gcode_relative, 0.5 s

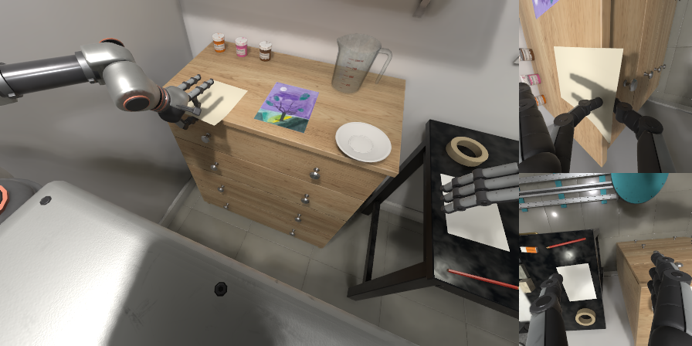R 420 -290 238, 0 0 -100, 0 100 0, 126, tips 0 -75 145, 23 74 147, 0 74 147, -23 74 147. L 520 415 133, 64 -5 -77, -77 6 -64, 8, tips 0 14 145, 23 -102 129, 0 -12 147, -23 -102 129. Base. Camera 115 28 588, 51 22 -83, 39 -92 0

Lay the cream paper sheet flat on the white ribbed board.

T2 G91 G1 X0.9 Y0.2 Z13.0 A0.0 B0.0 C0.0 S0.0
T2 M100 (thumb) 0.0 -6.4 0.1
T2 M100 (middle) 0.0 6.3 0.2
